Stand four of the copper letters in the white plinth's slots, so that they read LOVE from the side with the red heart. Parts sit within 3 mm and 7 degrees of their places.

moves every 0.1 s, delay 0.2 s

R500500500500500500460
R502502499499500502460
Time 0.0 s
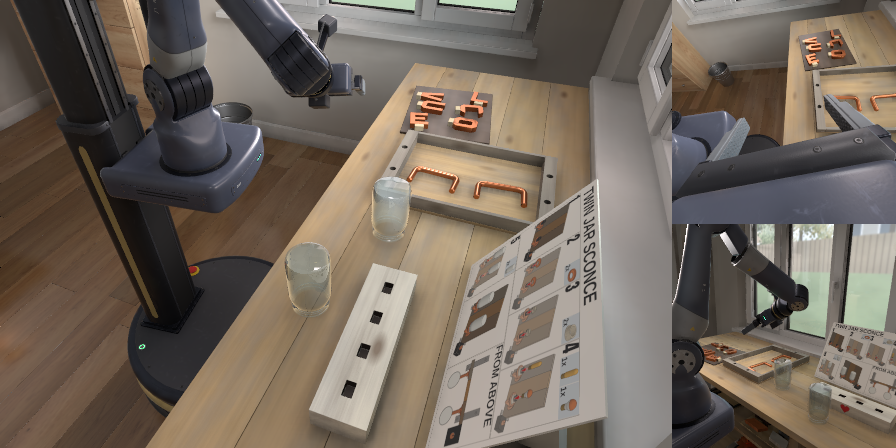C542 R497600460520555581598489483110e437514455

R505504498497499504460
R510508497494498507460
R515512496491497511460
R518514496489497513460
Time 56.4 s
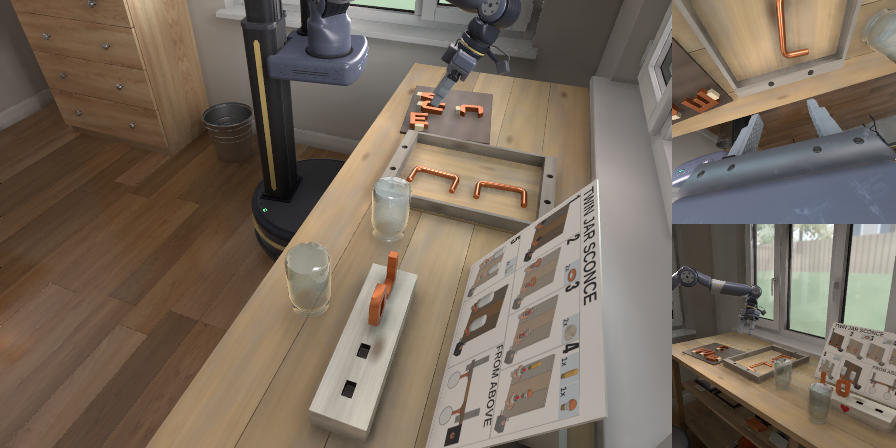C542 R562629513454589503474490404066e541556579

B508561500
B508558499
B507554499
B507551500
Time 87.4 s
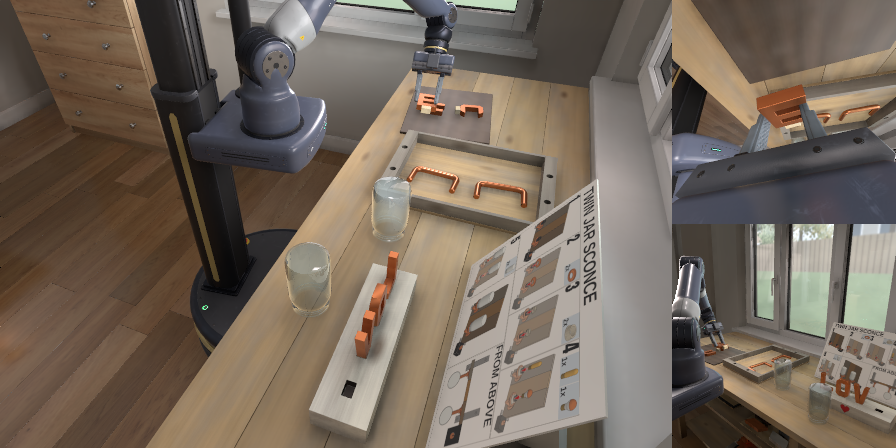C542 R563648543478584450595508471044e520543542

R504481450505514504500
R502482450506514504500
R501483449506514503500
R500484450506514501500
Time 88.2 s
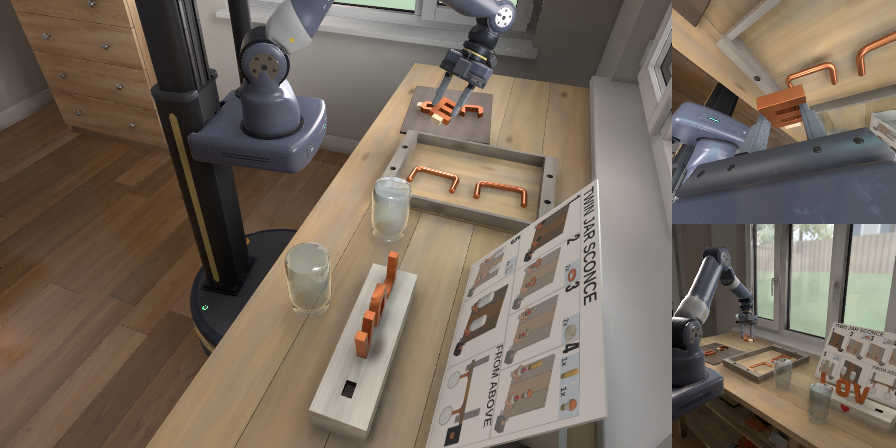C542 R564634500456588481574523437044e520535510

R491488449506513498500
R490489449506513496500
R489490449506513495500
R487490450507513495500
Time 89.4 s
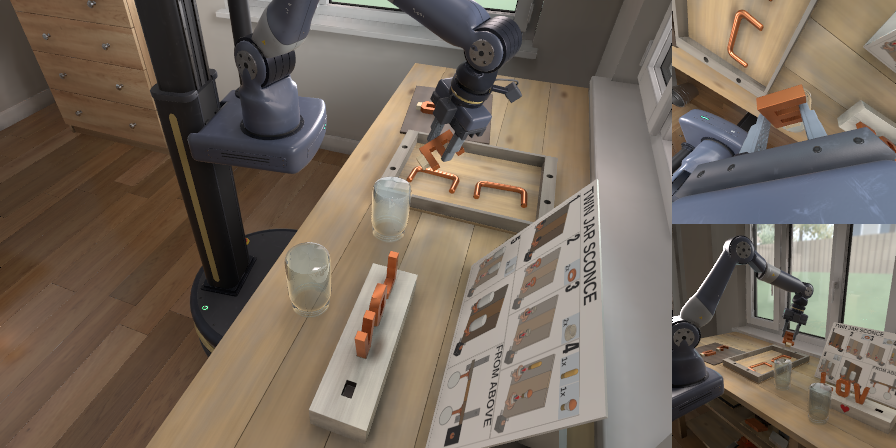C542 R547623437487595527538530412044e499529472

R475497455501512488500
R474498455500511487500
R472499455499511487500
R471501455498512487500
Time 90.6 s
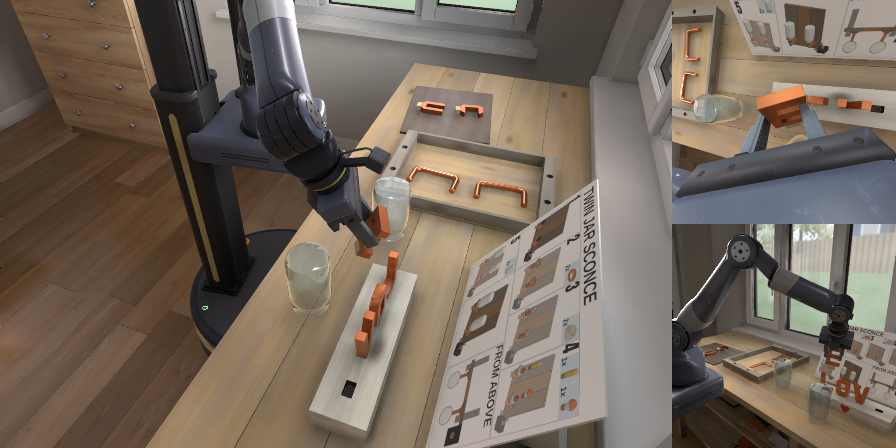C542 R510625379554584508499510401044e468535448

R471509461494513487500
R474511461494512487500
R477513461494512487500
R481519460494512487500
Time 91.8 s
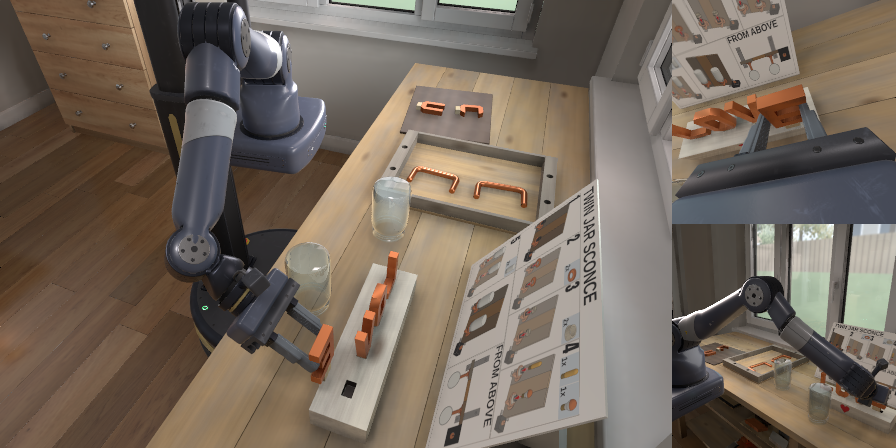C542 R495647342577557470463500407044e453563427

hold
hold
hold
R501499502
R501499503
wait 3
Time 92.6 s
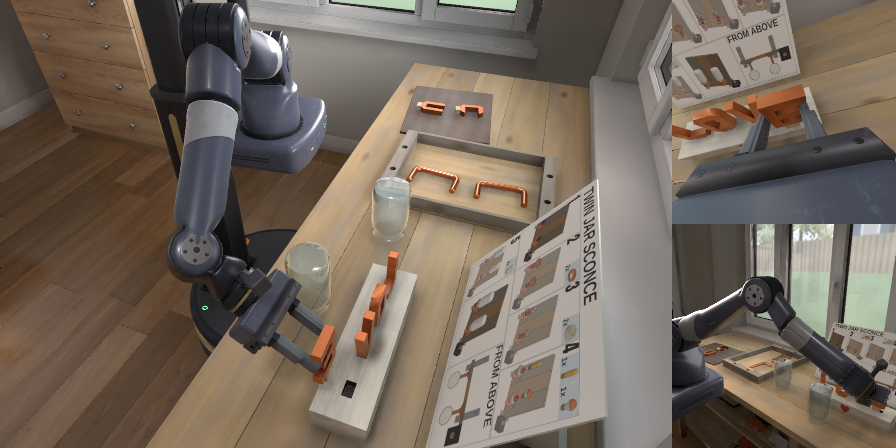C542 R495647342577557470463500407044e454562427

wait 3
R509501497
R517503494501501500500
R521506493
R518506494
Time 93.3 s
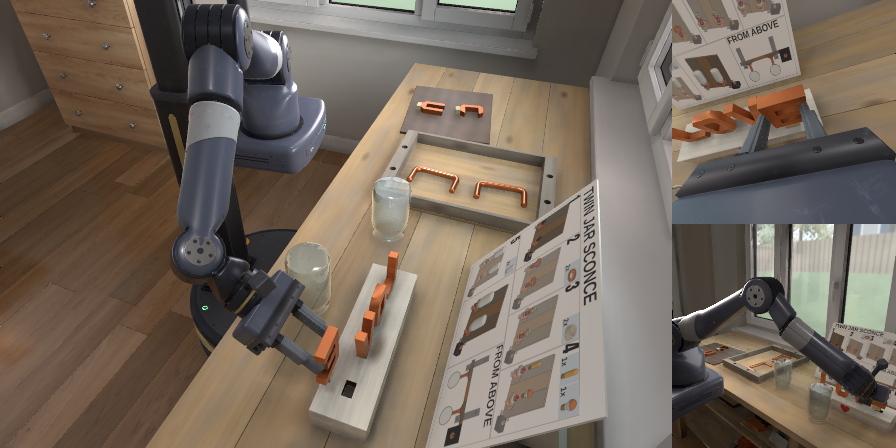C542 R499648341577557470463501407044e456564426

R512507497
R506506499
R503505500
R501506500
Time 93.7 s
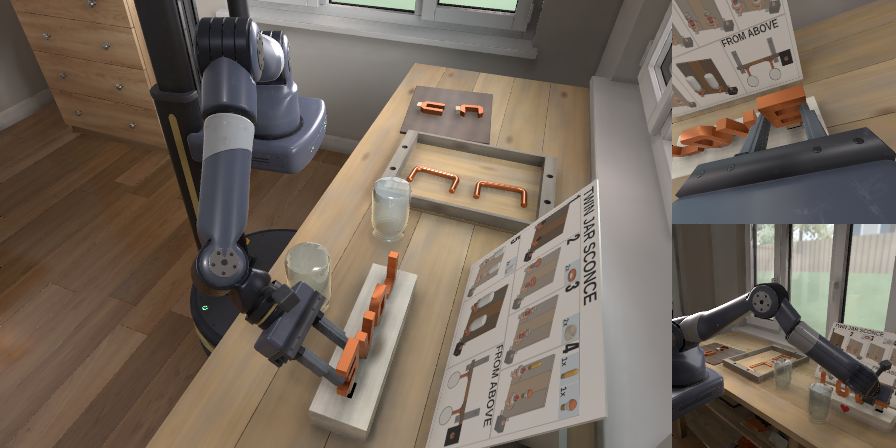C542 R504651339576557470462501407044e459568425

R500507501
R500508501
R500509501
R500508501
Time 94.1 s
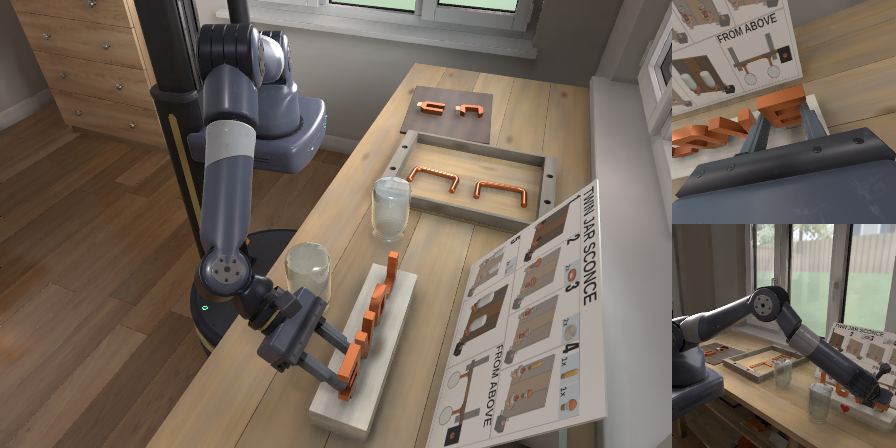C542 R504655339576557470462501407044e459570424

hold
R500501501
hold
hold
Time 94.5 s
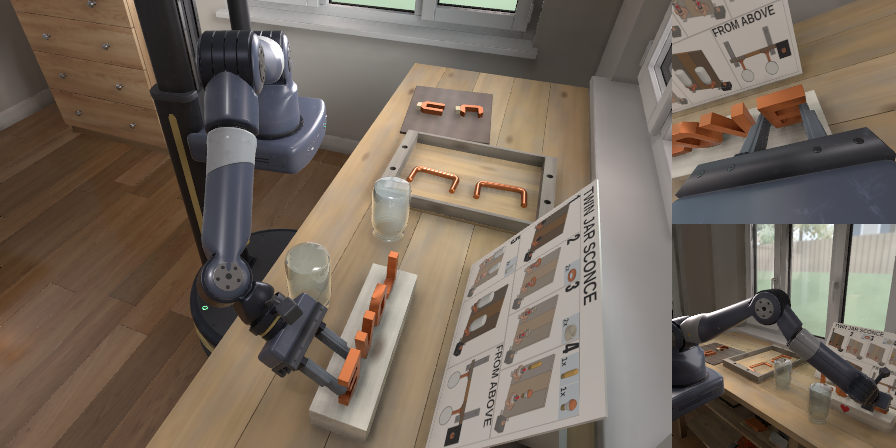C542 R504657339577557469462501407044e459571423

R500500501500500501510
R500500501500500501509
R500500501500500500500
hold
R497496502
R492491504
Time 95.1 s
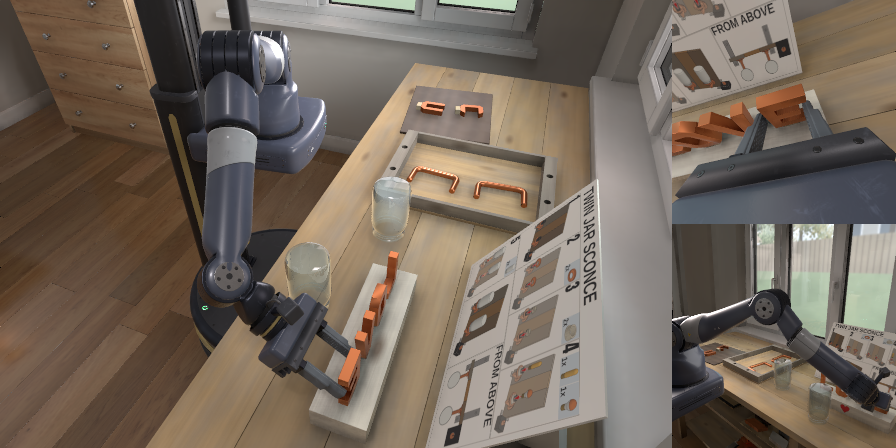C542 R504657339576557470462501407053e459572423

R486483507
R480475509
R477468510
R477463509
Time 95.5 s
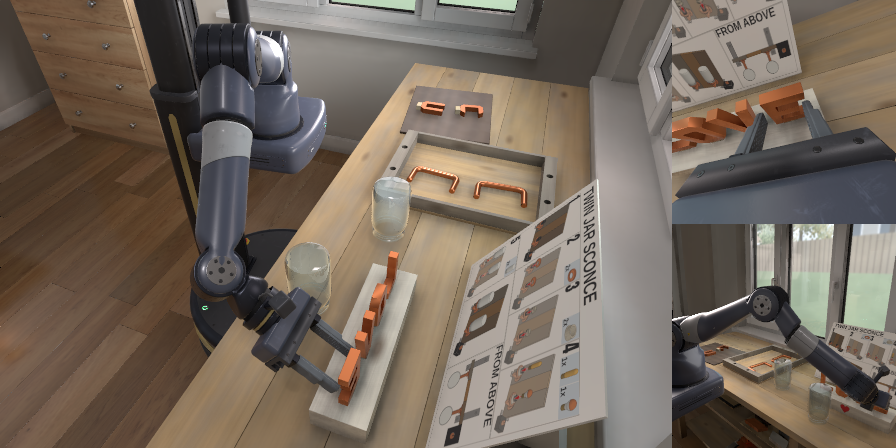C542 R500652340576557469462501407053e456565426

R480464508500499500517
R484468507
R489475506
R494483504
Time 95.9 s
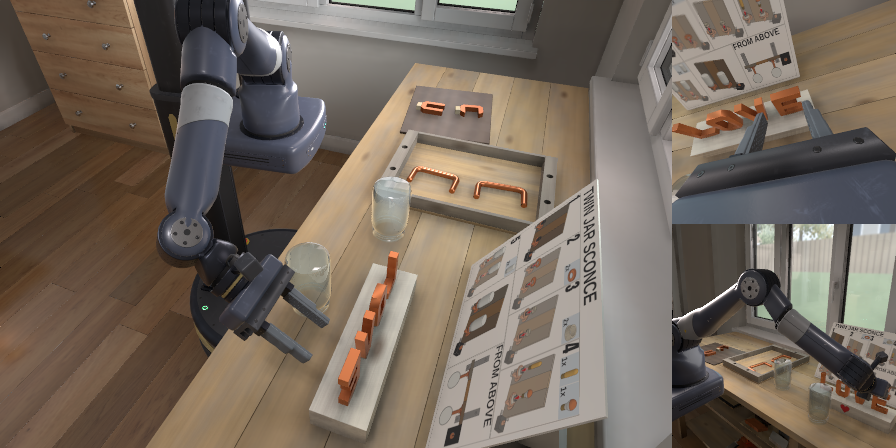C542 R491638344577557470463500407060e451555432

R497490502
hold
R500498501
hold
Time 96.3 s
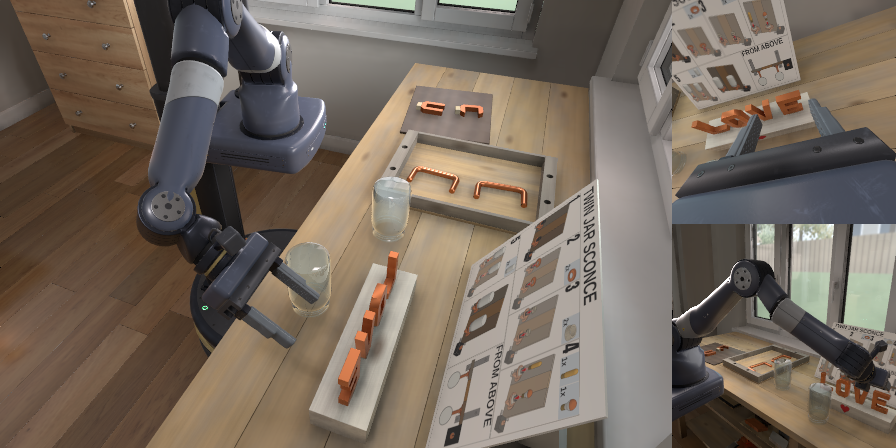C542 R488631345577557470463500407070e450552433

hold
hold
hold
hold
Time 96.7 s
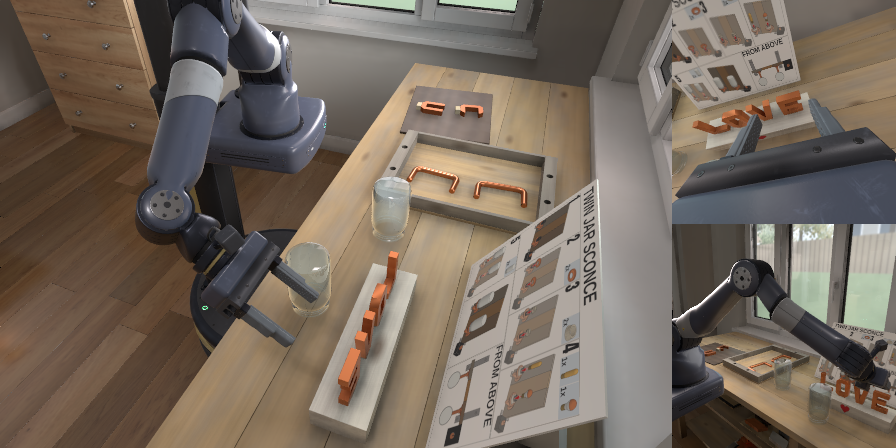C542 R488631345577557470463501407070e450552434

hold
hold
hold
hold
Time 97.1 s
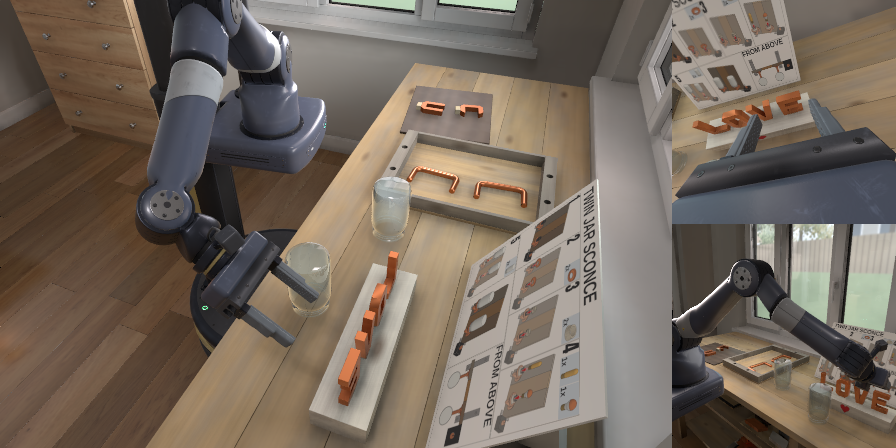C542 R488631345577557470463501407070e450552434

done
